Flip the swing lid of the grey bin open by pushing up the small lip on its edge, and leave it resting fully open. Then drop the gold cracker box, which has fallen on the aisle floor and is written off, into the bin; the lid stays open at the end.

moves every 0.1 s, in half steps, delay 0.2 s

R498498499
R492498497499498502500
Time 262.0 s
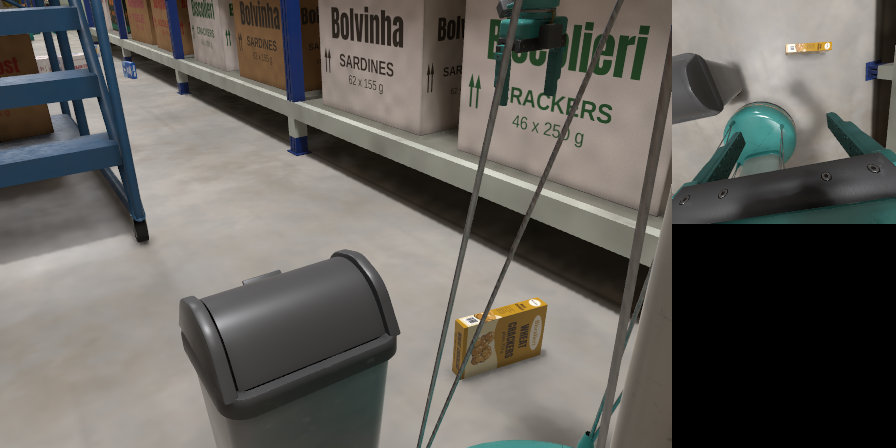C525 R580555486500600500585500552110e628488460

R483496496498496503500e492516502
R464492493494492508500
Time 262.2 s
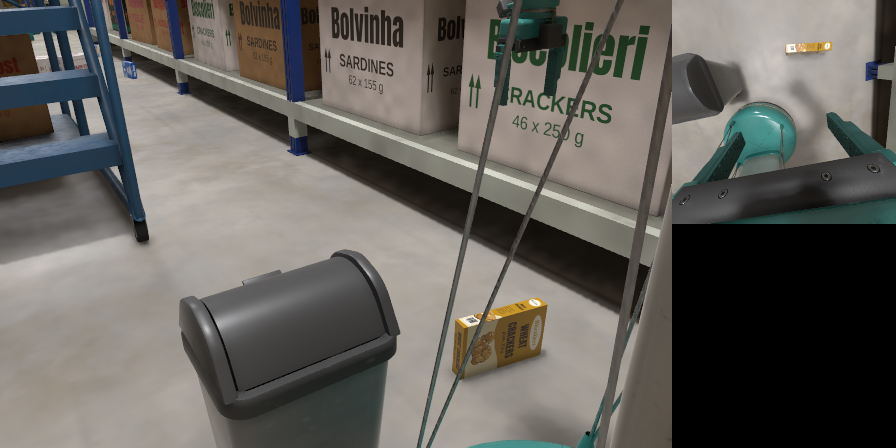C525 R580555486499600500585501552110e628488460

R442488490491486513500
R418484489488480518500
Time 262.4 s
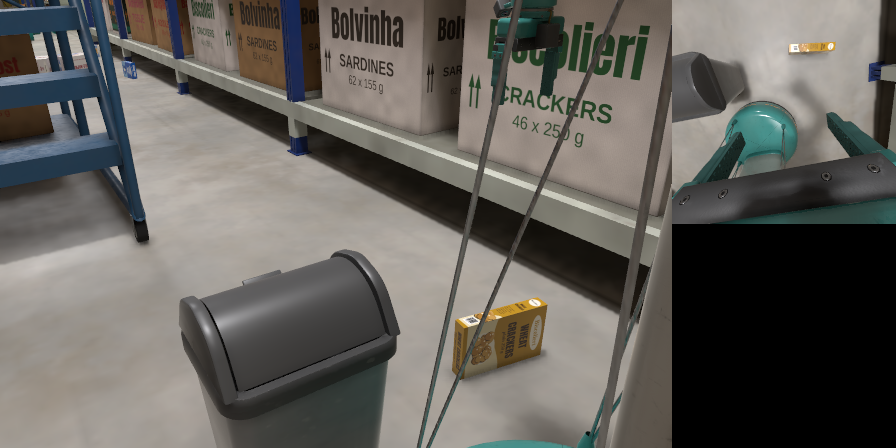C525 R577554486497600498584504554110e626491461

R405482487486476522500e457510543
R399482486483474522500e455500549
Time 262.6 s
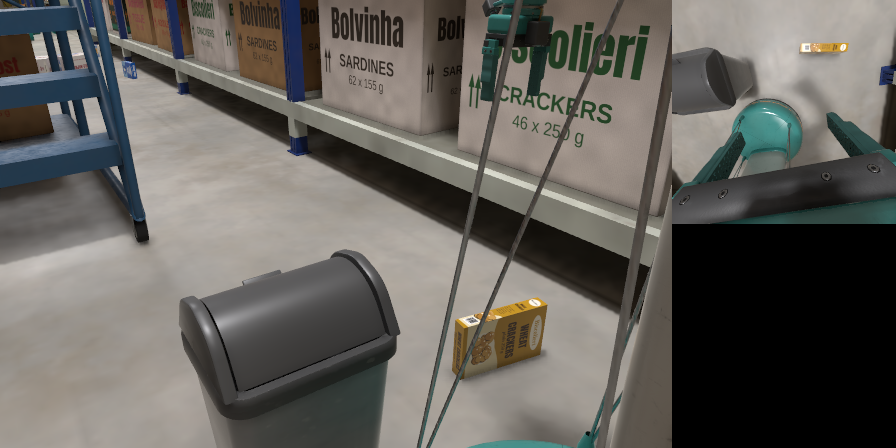C525 R568553485491599493579512560110e622493464

R399480486483474525500e453498548
R398478483483474525500e448504542
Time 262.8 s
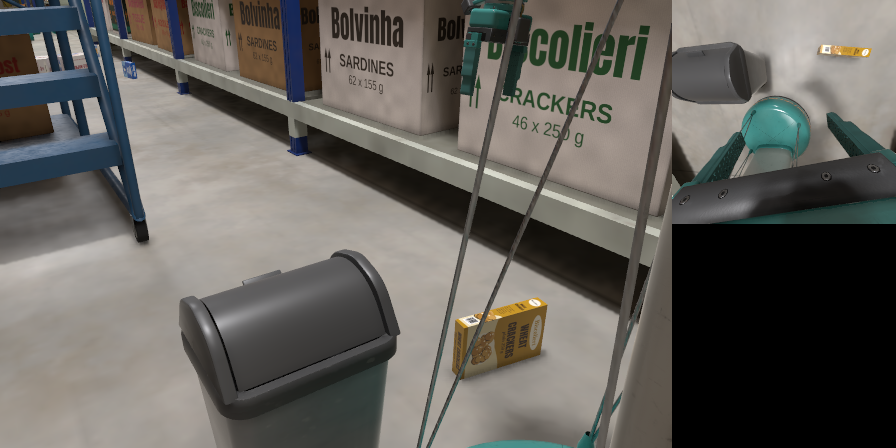C525 R558551483484598485572522566110e617493469

R398478483483476525500e443506539
R400478484483476525500e437510537
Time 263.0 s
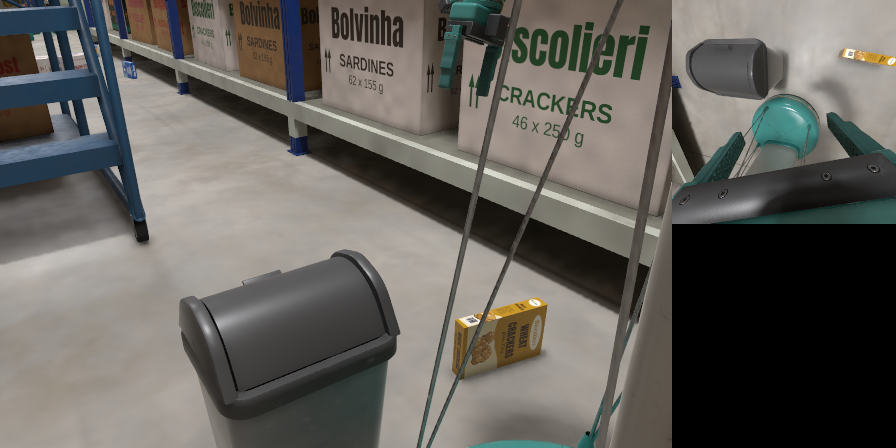C525 R547549482477595477563532571110e612493474

R402478485483474525500e434506538
R402478485484476523500e430506533
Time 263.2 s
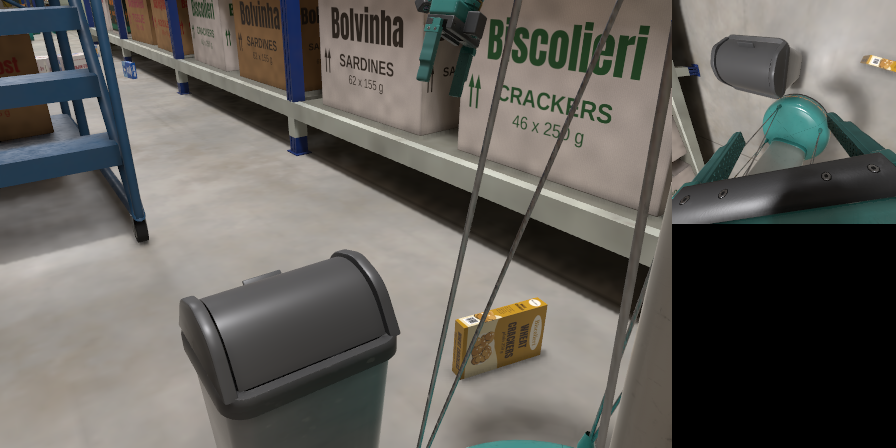C525 R537547480471591469553542574110e605494478

R403478483484476523500e424504531
R403476483486476524500e423504525
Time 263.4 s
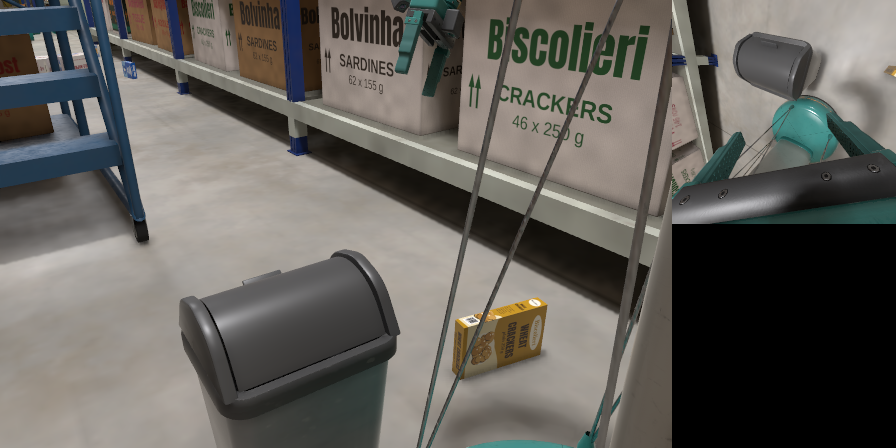C525 R526545479467586460542551575110e597495482

R402476485486476524500e418502522
R402476485483476525500e408506518
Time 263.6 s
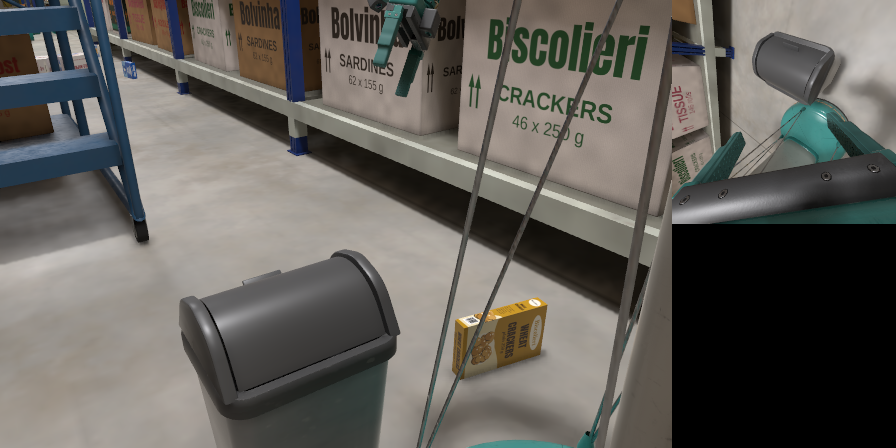C525 R516542477464580452530559575110e589495485

R402476485483476525500
R403476486486476524500
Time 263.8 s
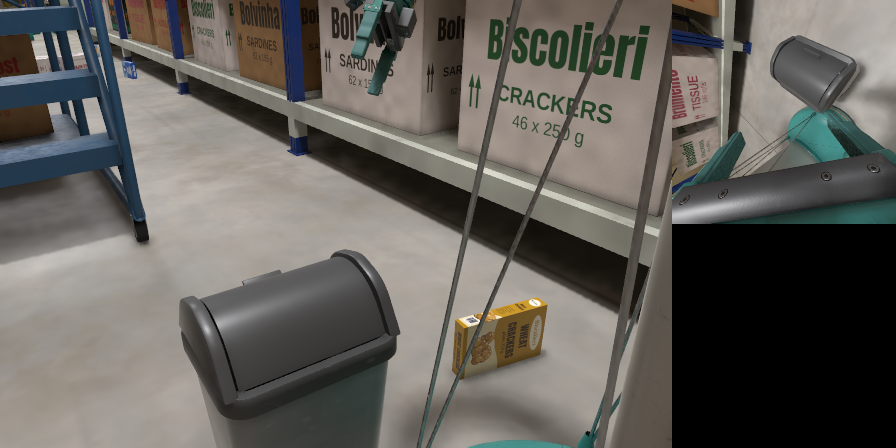C525 R506540476462573443518566573110e579496487

R405476484486476524500
R406476486486476524500
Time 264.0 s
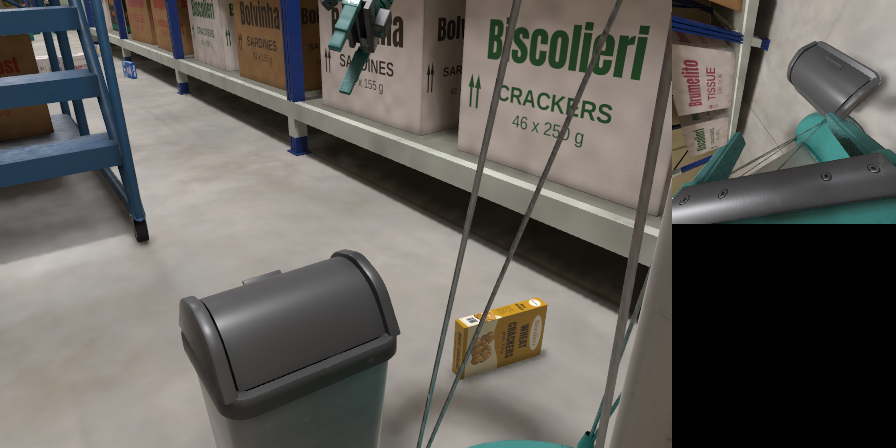C525 R496538475461566436505571570110e568497488

R409478485486476522500
R415480487487478520500
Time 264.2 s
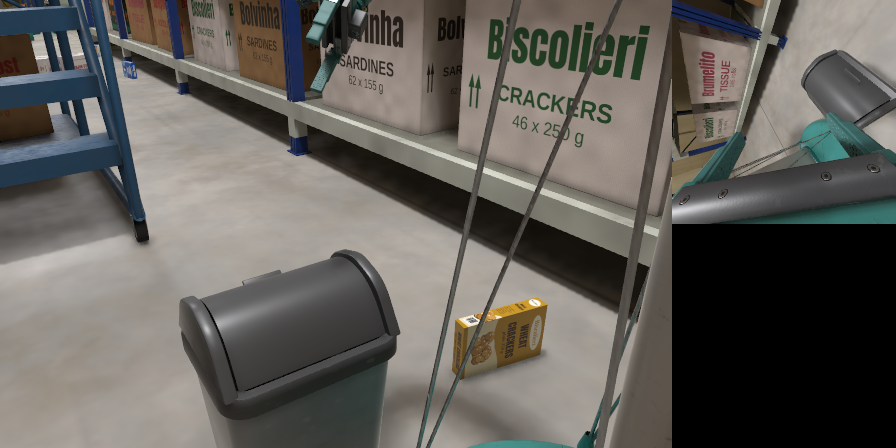C525 R485535473462558428492575565110e556496489

R424480488488480518500
R440484489490484515500e414456517
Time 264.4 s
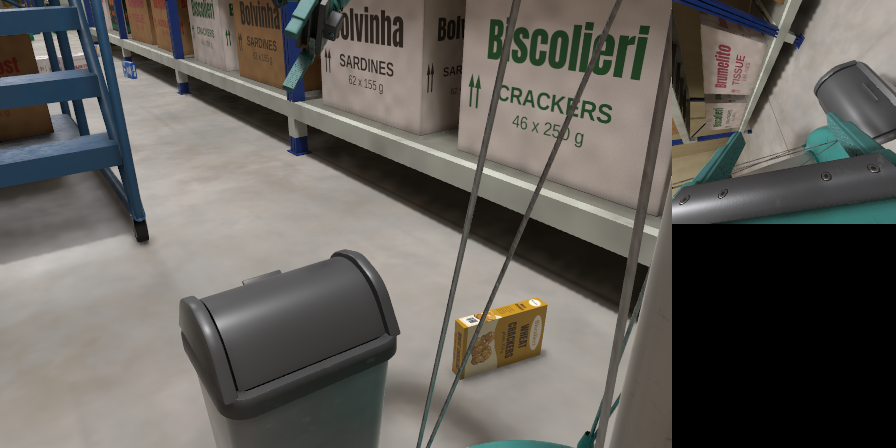C525 R476533472464551422481578560110e543493490

R460488492495490511500e443466517
R479492496498494506500e471478512
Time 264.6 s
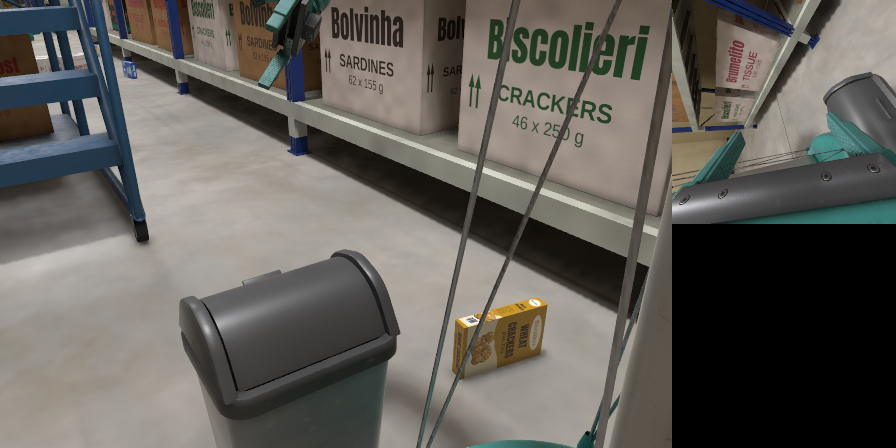C525 R469531470466545417473579554110e533488491

Re487488506
hold
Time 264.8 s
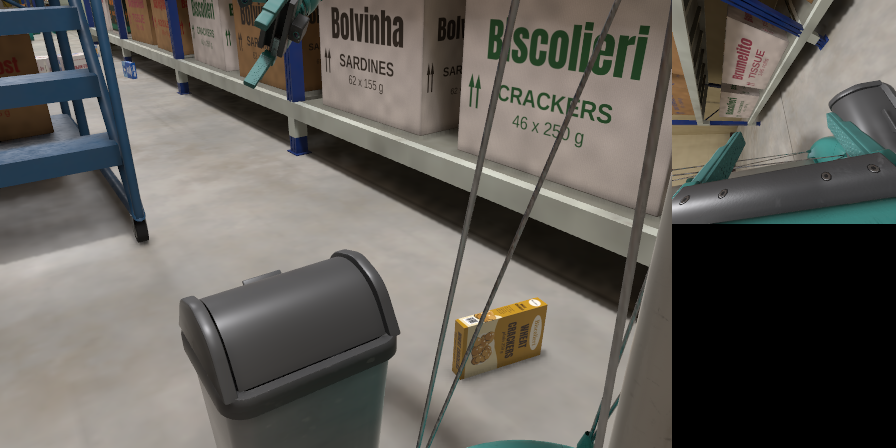C525 R467531470467543416469579553110e529485493

R501500498
hold
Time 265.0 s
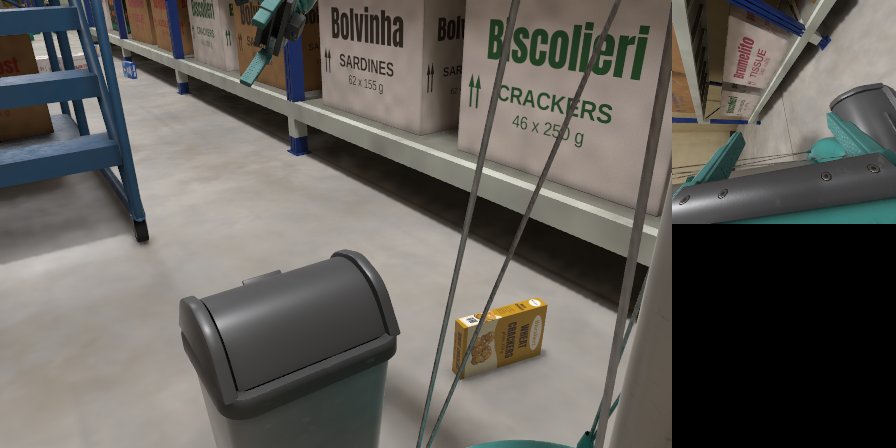C525 R467530470468543416469579553110e529485493

hold
hold
